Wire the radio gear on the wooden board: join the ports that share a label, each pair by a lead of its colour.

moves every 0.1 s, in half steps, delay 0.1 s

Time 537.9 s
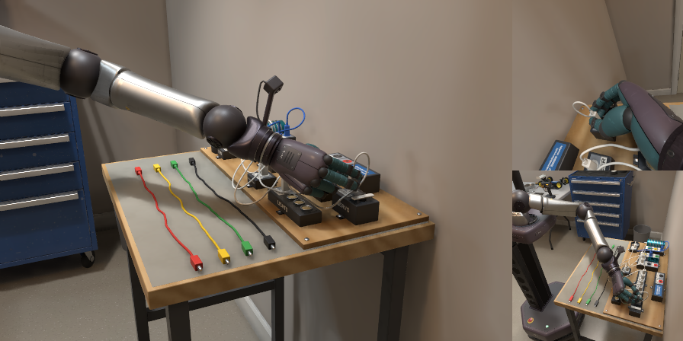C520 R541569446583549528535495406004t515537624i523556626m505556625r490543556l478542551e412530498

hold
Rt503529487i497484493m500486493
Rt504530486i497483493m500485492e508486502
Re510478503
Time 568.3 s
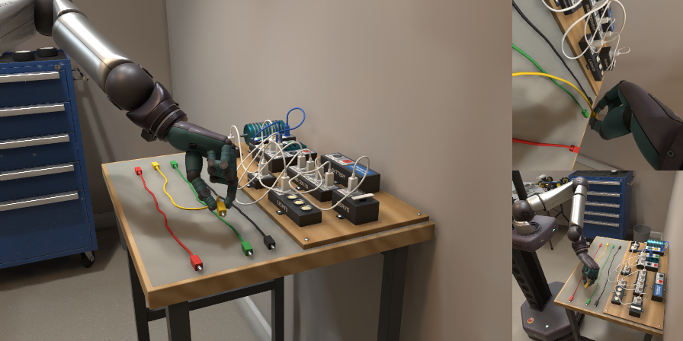C520 R485570429517580442596500527001t515536623i516559624m507545563r490542556l478542551e396499509

R495452613535522508500e460336436
R495460607534520506500e457402459
R494464605536522504500e447468493
R491468607540524504500e443512516
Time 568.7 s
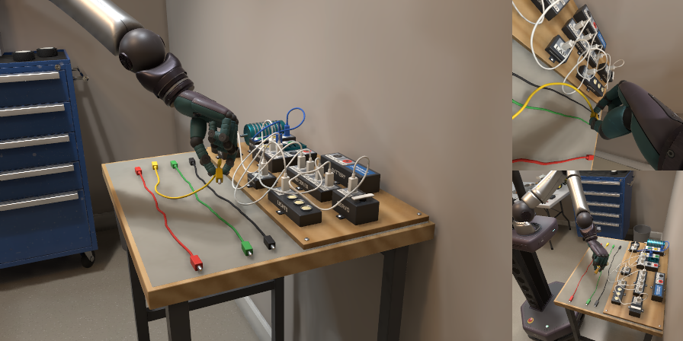C520 R484563449507590457599500515001t515536623i516559625m507545563r490542556l478542551e389470500

R491470607540528504500
R491472607542528503500
R493474607542528501500
R494476605544528499500
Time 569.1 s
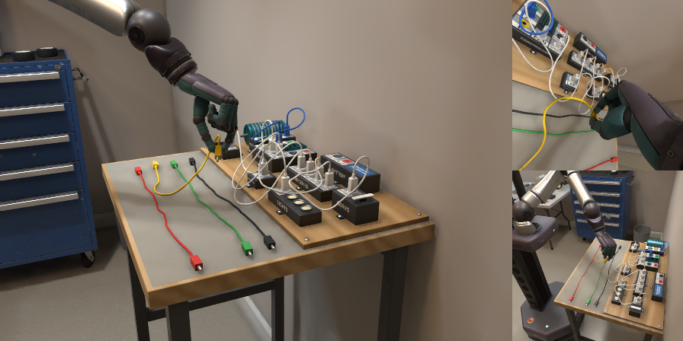C520 R483559467500598478600500501001t515536623i516559625m507545563r490542556l478542551e380473503

R498476604544526497500e465516510
R500478606544526495500e469518510
R505478608542526495500
R509480608542526493500
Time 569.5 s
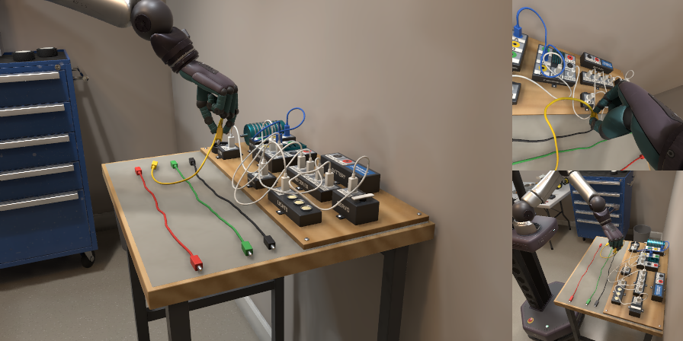C520 R482555486501600502599500486001t515536623i516559625m507545563r490542556l478542551e374475504

R517482609542526491500
R523484609541526489500e485530513
R535486610541526487500e493544518
R547490609541526485500
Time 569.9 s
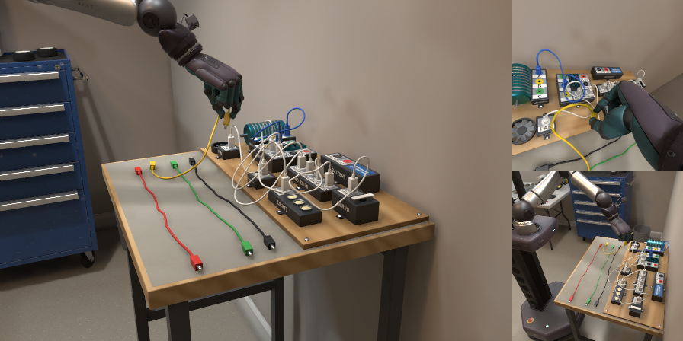C520 R486552505507597524596500471001t515536623i516559625m507545563r490542556l478542551e370478506

R561498606541526485500
R572508604539526484500
R578526599537524484500t501508498i502491497r500501500e544582523
R580542593533524484500t501510497i502489496
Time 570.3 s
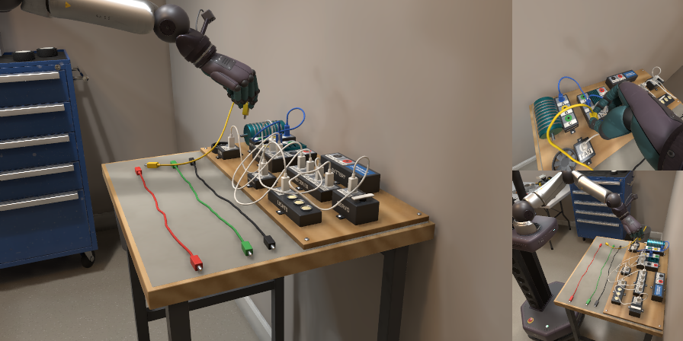C520 R496552523520589542591500457001t515536623i516559625m507545563r490542556l478542551e373487509

R567558578529520486500t501513496i502487495
R554564561523516487500t502515495i502485494
R539558540t502517494i502483494
R526548526t503519492i504481492
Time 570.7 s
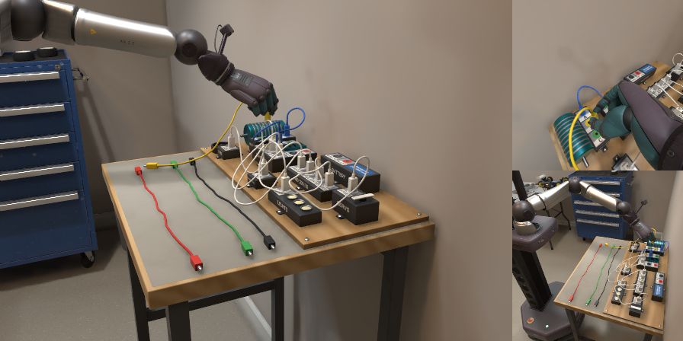C520 R508561537531579552585500448000t515537623i516558624m507545563r490543556l478542551e380502512

R515528513504502498500t502512496i502488495
R506514506t501506498i500493497
Rt502506498
hold
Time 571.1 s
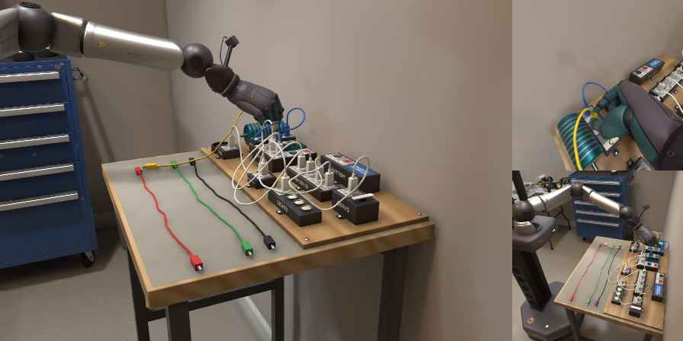C520 R511566539533578553585500447000t514536623i516559624m507545563r490543556l478542551e383508513

Ri501493498
hold
hold
hold
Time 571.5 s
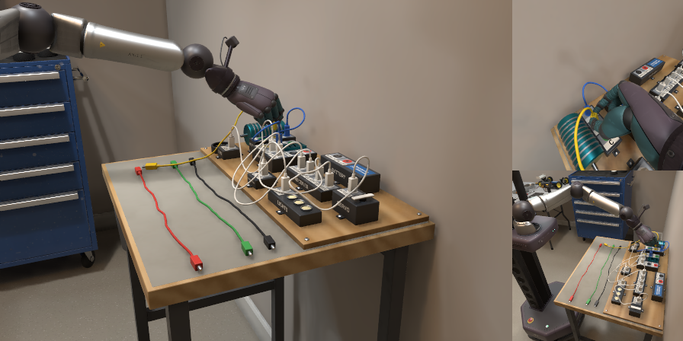C520 R511566539533578553585500447001t515536623i516559624m507545563r490543556l478542551e383508513

hold
hold
hold
hold
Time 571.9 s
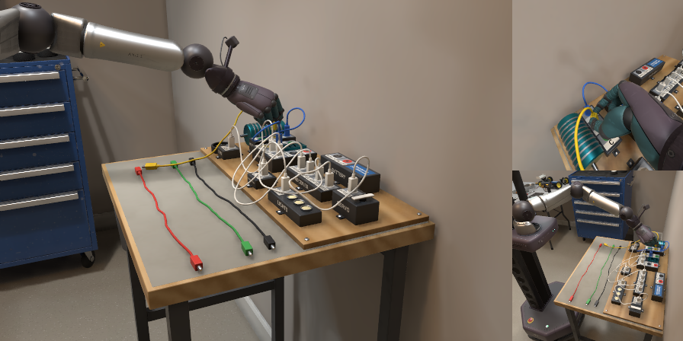C520 R511566539533578553585500447001t515536623i516559624m507545563r490543556l478542551e383508513

hold
hold
hold
hold
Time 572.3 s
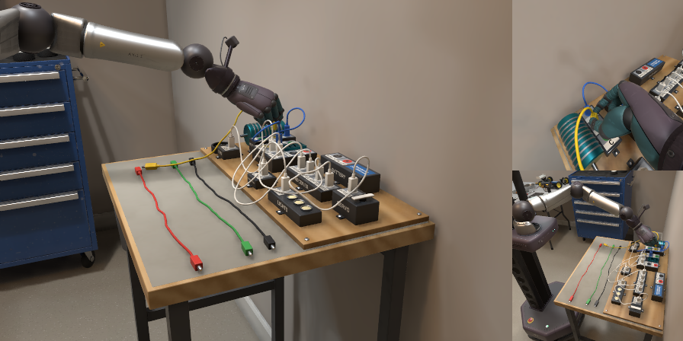C520 R511566539533578553585500447001t515536623i516559624m507545563r490543556l478542551e383508513

hold
hold
hold
hold
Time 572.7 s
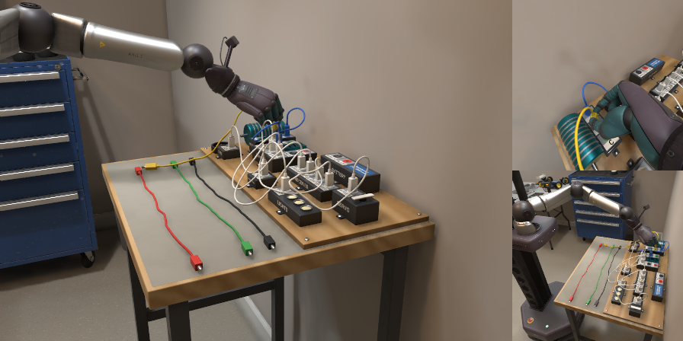C520 R511566539533578553585500447001t515536623i516559624m507545563r490543556l478542551e383508513

hold
hold
hold
hold
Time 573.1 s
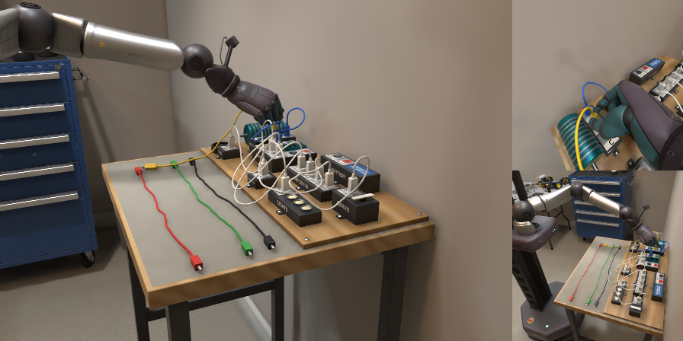C520 R511566539533578553585500447001t515536623i516559624m507545563r490543556l478542551e383508513

hold
hold
hold
R502502496500500498500
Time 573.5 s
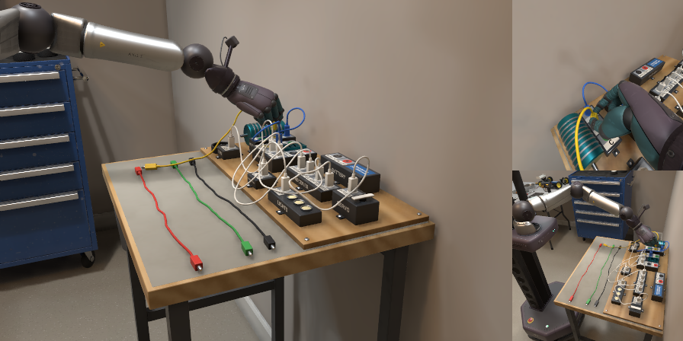C520 R511566539533578553585500447001t515536623i516559624m507545563r490543556l478542551e383508513

R502508496498500496500
R502512496
R500512498498500496500e500524502
R500510498e494522504
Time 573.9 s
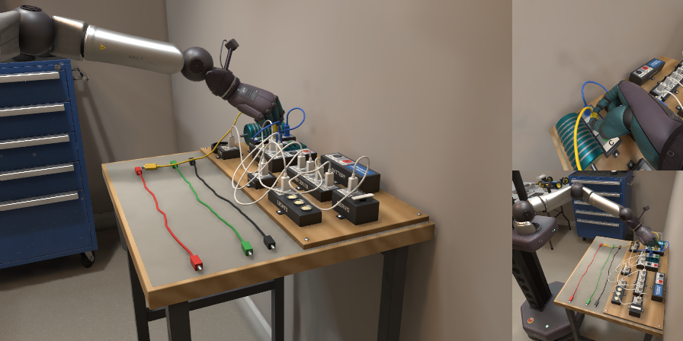C520 R511568539535578552585498447001t515536623i516559624m507545563r490543556l478542551e383510513

R498510496498500496500
R496508494498500496500
R496508494498500494500
R496508494498500496500t501510497i502491497
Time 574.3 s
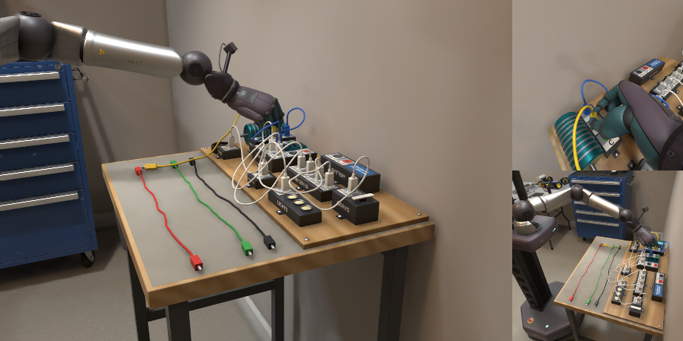C520 R511569539537577552584495447001t516536623i516559624m507545563r490543556l478542551e382513513

Rt501512496i502488496
Rt501514495i502486495
Rt501516494i502484494
Rt501518493i503482493
